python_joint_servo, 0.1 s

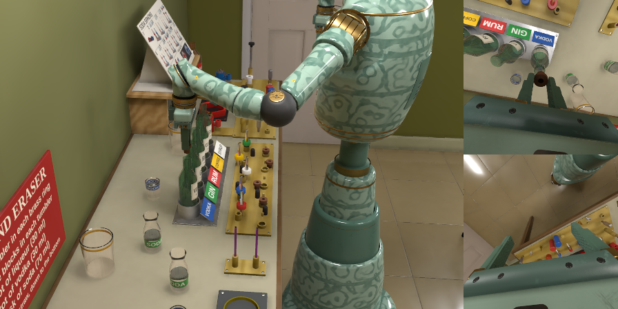R joints -6 126 -26 133 112 -50 45, 255 -417 293, -1 0 -100, -1 100 0, 110. L joints 25 66 -20 96 109 -120 74, 394 484 246, 0 0 -100, -35 94 0, 25. Torso joints 520. Base. Camera -301 1708 1011, 36 -79 -50, -91 -41 1
right.servo_j([-0.105, 2.199, -0.455, 2.328, 1.963, -0.865, 0.792])
right.gripper.move(0.110)
left.servo_j([0.434, 1.151, -0.350, 1.668, 1.904, -2.090, 1.296])
left.gripper.move(0.025)
torso.move(0.520)
base.move(0.000, 0.000, 0.000)

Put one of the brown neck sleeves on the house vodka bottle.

right.servo_j([-0.103, 2.200, -0.457, 2.330, 1.962, -0.864, 0.792])
left.servo_j([0.430, 1.150, -0.349, 1.665, 1.901, -2.086, 1.290])
left.gripper.move(0.020)
